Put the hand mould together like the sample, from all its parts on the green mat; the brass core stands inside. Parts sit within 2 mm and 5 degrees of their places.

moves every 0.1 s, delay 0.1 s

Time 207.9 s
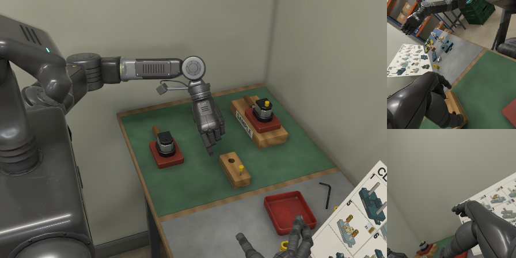C539 R539667378501514599593464504096t515488623i521606624m504606625r487607622l472604602e459715300 L519707482524597505480499598044t515493624i514413625m506456574r490460566l478461560e430661507

L541501473503504482500
L530505480503503486500
L519509487502501491500
L509507494501500495500
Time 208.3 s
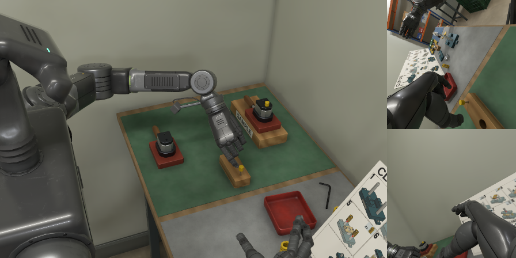C539 R539667378501514599593464504096t515488623i521606624m504606625r487607622l472604602e459715300 L532708474543590507484500599044t515493624i514413625m506456574r490460566l478461560e435666504

hold
hold
hold
L502504500t500495500i501505500
L505509501t500490500i501511500
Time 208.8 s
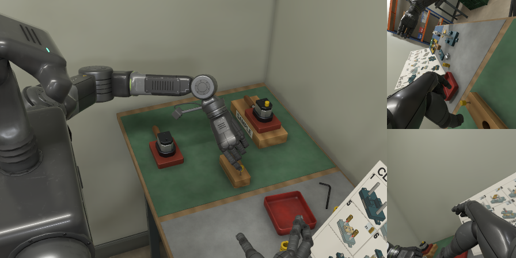C539 R539667378501514599593464504096t515488623i521606624m504606625r487607622l472604602e459715300 L533709473544589508484500599044t515493625i514413625m506456574r490460566l478461560e435667503

L506513501t500489500i500512500
L507514501500501500500t500490500i500512500
L507514501t500492500i500505500
L507514501t500498500i500504500
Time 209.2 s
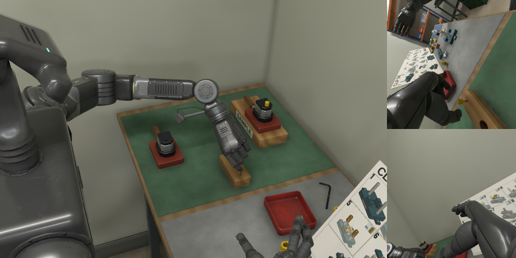C539 R539667378501514599593464504096t515488623i521606624m504606625r487607622l472604602e459715300 L535714474544589507484500599026t515482625i515426625m506456574r490460566l478461560e438669502

L505511501t500497500
L504508500t500498499i500505499
Lt500498500i500501500
L501501499
